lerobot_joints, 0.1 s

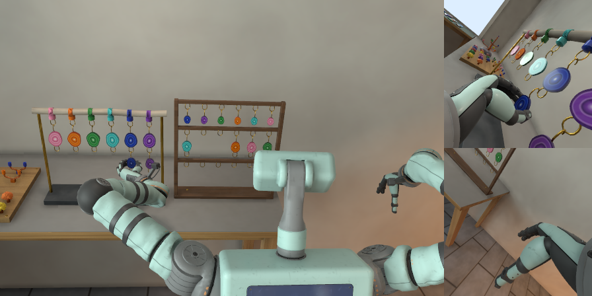R joints 80 147 -38 132 143 -68 43, 386 -358 1024, 0 0 -100, 100 0 0, 81, tips 13 -10 103, 18 89 104, 3 90 105. L joints 120 84 -119 106 32 -92 -121, 699 429 962, 100 -1 0, -1 -100 0, 27, tips 13 -18 104, 18 -58 105, 3 -59 105. Torso joints 96. Base. Camera -585 249 1707, 88 -9 -47, -8 -100 6
{"right_j1.pos": 80.2, "right_j2.pos": 147.3, "right_j3.pos": -37.8, "right_j4.pos": 132.3, "right_j5.pos": 143.2, "right_j6.pos": -67.9, "right_j7.pos": 42.6, "right_grip.pos": 100, "right_thumb_x.pos": 12.6, "right_thumb_y.pos": -10.3, "right_thumb_z.pos": 103.3, "right_index_x.pos": 17.8, "right_index_y.pos": 89.0, "right_index_z.pos": 104.3, "right_middle_x.pos": 3.4, "right_middle_y.pos": 89.6, "right_middle_z.pos": 105.3, "left_j1.pos": 120.1, "left_j2.pos": 83.5, "left_j3.pos": -119.1, "left_j4.pos": 105.9, "left_j5.pos": 32.5, "left_j6.pos": -92.3, "left_j7.pos": -121.3, "left_grip.pos": 34, "left_thumb_x.pos": 13.3, "left_thumb_y.pos": -18.4, "left_thumb_z.pos": 104.0, "left_index_x.pos": 18.0, "left_index_y.pos": -58.2, "left_index_z.pos": 105.3, "left_middle_x.pos": 3.1, "left_middle_y.pos": -58.7, "left_middle_z.pos": 105.4, "t1.pos": 96.1, "forward.pos": 0.0, "left.pos": 0.0, "turn_left.pos": 0.0}

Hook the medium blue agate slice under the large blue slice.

{"right_j1.pos": 80.2, "right_j2.pos": 147.3, "right_j3.pos": -37.8, "right_j4.pos": 132.3, "right_j5.pos": 143.2, "right_j6.pos": -67.9, "right_j7.pos": 42.6, "right_grip.pos": 100, "right_thumb_x.pos": 12.6, "right_thumb_y.pos": -10.3, "right_thumb_z.pos": 103.3, "right_index_x.pos": 17.8, "right_index_y.pos": 89.0, "right_index_z.pos": 104.3, "right_middle_x.pos": 3.4, "right_middle_y.pos": 89.6, "right_middle_z.pos": 105.3, "left_j1.pos": 119.8, "left_j2.pos": 82.3, "left_j3.pos": -118.9, "left_j4.pos": 103.6, "left_j5.pos": 32.2, "left_j6.pos": -90.8, "left_j7.pos": -121.7, "left_grip.pos": 16, "left_thumb_x.pos": 14.7, "left_thumb_y.pos": -32.2, "left_thumb_z.pos": 100.6, "left_index_x.pos": 17.7, "left_index_y.pos": -49.8, "left_index_z.pos": 103.2, "left_middle_x.pos": 3.4, "left_middle_y.pos": -54.3, "left_middle_z.pos": 104.2, "t1.pos": 96.1, "forward.pos": 0.0, "left.pos": 0.0, "turn_left.pos": 0.0}
